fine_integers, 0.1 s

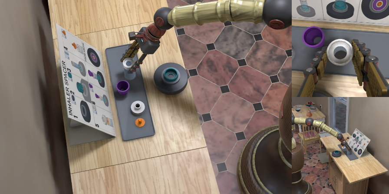R 837 -84 992, 49 22 -84, 41 -91 0, 45. Camera 632 876 2612, 7 -45 -89, -100 -10 -3
83670,-8368,99202,-28404,-6036,-8291,4487

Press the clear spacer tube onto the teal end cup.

83692,-8363,99120,-28446,-6061,-8268,3509
